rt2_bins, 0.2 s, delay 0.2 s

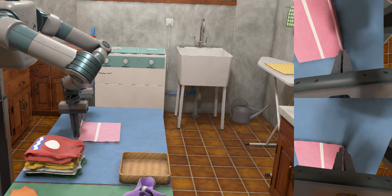R 355 -102 814, 7 5 -100, -100 2 -7, 5. L 341 115 813, 7 -5 -100, -100 2 -7, 4. Base. Camera 689 -1603 1476, 0 96 -30, 100 1 3

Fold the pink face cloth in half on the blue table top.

0 135 128 135 127 138 128 242 136 129 135 128 139 128 255 128 128 128
